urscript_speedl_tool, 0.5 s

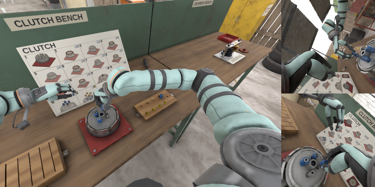R -143 416 330, -6 100 -2, -83 -4 55, 11, tips 12 28 104, 20 51 105, 5 52 105. L -259 356 337, 42 70 58, -71 65 -27, 5, tips 13 -27 105, 13 -52 106, 6 -37 62. Base. Head -29 41. Camera 551, 3 71 70, 100 -5 0

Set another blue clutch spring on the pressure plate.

speedl(in_tool([-0.001, -0.003, 0.043, 0.00, 0.00, 0.00]), a=5) # right
rq_move(255) # right
set_thumb([0.000, 0.000, 0.000]) # right
set_index([0.000, 0.000, 0.000]) # right
set_middle([0.000, 0.000, 0.000]) # right
speedl(in_tool([0.000, 0.000, 0.000, 0.00, 0.00, 0.00]), a=5) # left
rq_move(239) # left
set_thumb([0.000, 0.000, 0.000]) # left
set_index([0.000, 0.000, 0.000]) # left
set_middle([0.000, 0.000, 0.000]) # left
set_base([0.000, 0.000, 0.000])
set_head([0.00, 0.00])
